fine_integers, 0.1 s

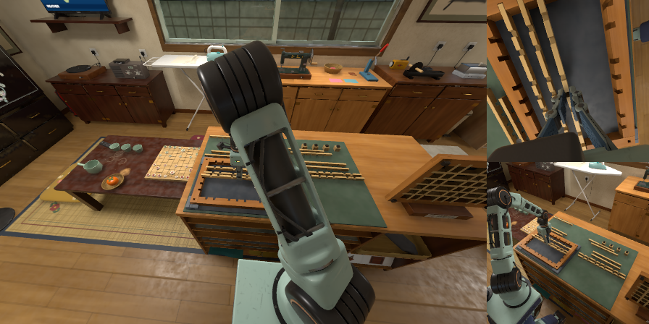R 471 201 76, 0 0 -100, -100 0 0, 9. Base. Head 5 48. Camera -1 142 695, 67 6 -74, 9 -100 0
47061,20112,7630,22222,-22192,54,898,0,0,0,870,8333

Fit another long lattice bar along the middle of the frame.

47159,20112,7326,22120,-22093,-132,18,-8,-17,0,882,8331
